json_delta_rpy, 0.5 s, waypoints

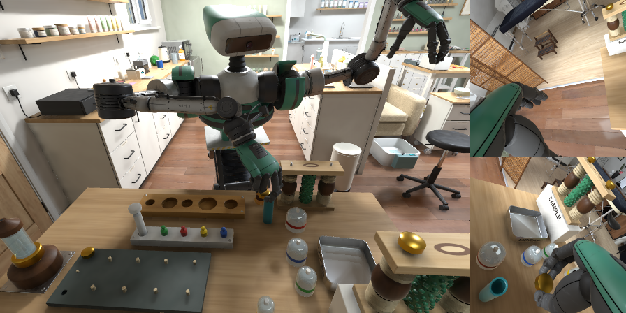R 517 -18 156, 1 -1 -100, 84 55 0, 21, tips 16 28 124, 24 64 125, 6 64 126, -10 42 56, -22 42 51. L 342 448 431, 0 0 -100, -95 -30 0, 96, tips 15 12 123, 21 -106 124, 4 -106 125, -13 -107 122, -28 -104 102. Base. Camera 949 -157 530, -85 13 -51, 17 99 -2

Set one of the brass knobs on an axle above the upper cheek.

{"right": {"position": {"x": -56.9, "y": 182.5, "z": 34.0}, "rotation": {"roll": 0.2, "pitch": 0.2, "yaw": 22.8}, "grip": 0.07, "thumb": {"thumb_x": 1.0, "thumb_y": 20.6, "thumb_z": -6.1}, "index": {"index_x": -1.3, "index_y": -8.1, "index_z": -2.2}, "middle": {"middle_x": -0.2, "middle_y": -12.5, "middle_z": -5.4}, "ring": {"ring_x": -0.1, "ring_y": 0.2, "ring_z": -0.4}, "little": {"little_x": 0.6, "little_y": -0.8, "little_z": 0.7}}, "left": {"position": {"x": 0.0, "y": -0.2, "z": 0.0}}, "base": {"forward": 0.1, "left": 0.1, "turn_left": 0.0}}
